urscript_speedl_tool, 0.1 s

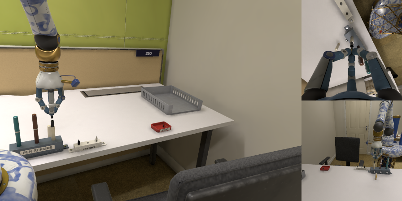R -329 332 735, -2 100 1, -55 0 -83, 3, tips 0 -10 145, 7 4 146, -9 4 146. Base. Camera 495, 3 34 94, 100 -9 0

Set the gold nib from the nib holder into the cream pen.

speedl(in_tool([0.000, 0.000, 0.024, 0.00, 0.00, 0.00]), a=5)
rq_move(255)
set_thumb([0.000, 0.000, 0.000])
set_index([0.000, 0.000, 0.000])
set_middle([0.000, 0.000, 0.000])
set_base([0.000, 0.000, 0.00])
